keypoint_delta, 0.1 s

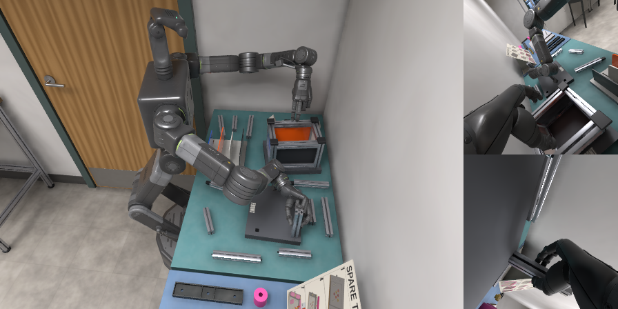R 209 955 603, -16 25 -95, 99 5 -15, 22, tips 14 26 125, 24 64 126, 6 63 126, -10 43 56, -22 42 51. L 243 773 1028, -2 100 1, 15 0 99, 83, tips 15 3 124, 23 -93 126, 6 -97 125, -10 -40 66, -21 -39 60. Base. Camera 1904, -2 70 71, 100 3 0

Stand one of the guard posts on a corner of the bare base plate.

R502493513495499500504500499t500499500i500501500m500501500r500500500l501499501 L454506464491500482491500523t500488500i500511500m500512500r500500500l500500500 B500500500
